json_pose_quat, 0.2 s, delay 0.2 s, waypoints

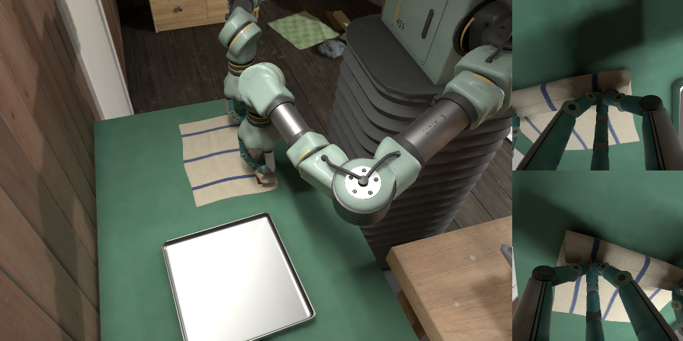R 472 -61 37, 1 5 -100, 16 99 5, 10, tips 0 -22 143, 5 -7 146, -5 -7 146. L 467 96 37, 1 -5 -100, -28 96 -5, 8, tips 0 21 142, 5 5 147, -4 6 146. Base. Camera 613 714 753, -14 -63 -76, -98 22 0
{"right": {"position": [0.472, -0.061, 0.037], "rotation": [0.002, 0.081, 0.996, 0.025], "gripper": 0.010, "thumb": [0.000, -0.022, 0.143], "index": [0.005, -0.007, 0.146], "middle": [-0.005, -0.007, 0.146]}, "left": {"position": [0.467, 0.096, 0.037], "rotation": [0.003, -0.143, 0.989, -0.025], "gripper": 0.008, "thumb": [0.000, 0.021, 0.142], "index": [0.005, 0.005, 0.147], "middle": [-0.004, 0.006, 0.146]}, "base": [0.000, 0.000, 0.000]}

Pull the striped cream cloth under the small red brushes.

{"right": {"position": [0.475, -0.061, 0.037], "rotation": [-0.077, 0.083, 0.994, 0.015], "gripper": 0.032, "thumb": [0.000, -0.013, 0.139], "index": [-0.026, -0.015, 0.123], "middle": [0.025, -0.015, 0.124]}, "left": {"position": [0.470, 0.096, 0.037], "rotation": [-0.076, -0.145, 0.986, -0.018], "gripper": 0.030, "thumb": [0.000, 0.012, 0.138], "index": [-0.025, 0.014, 0.123], "middle": [0.026, 0.014, 0.123]}}
